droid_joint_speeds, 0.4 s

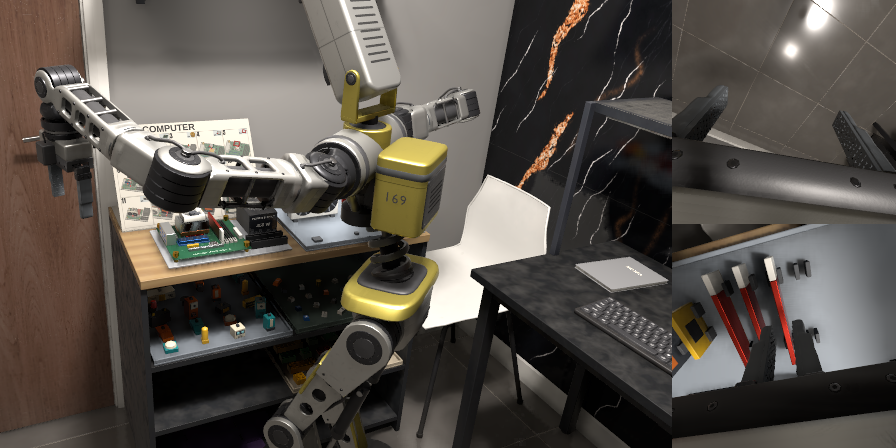R joints 77 114 -101 107 89 -67 -58, 208 -556 78, -1 0 -100, -78 63 0, 19. L joints 122 68 -102 81 -81 109 -98, 432 444 332, 0 0 -100, -92 38 0, 110. Torso joints 407. Base. Camera -401 1227 798, 34 -84 -41, -91 -40 7

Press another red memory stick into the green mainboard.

[-0.01, -0.02, -0.04, -0.02, -0.01, 0.05, 0.00, 0.83, 0.00, 0.00, 0.00, 0.00, 0.00, 0.00, 0.00, 0.00, 0.000, 0.000, 0.000, 0.000]
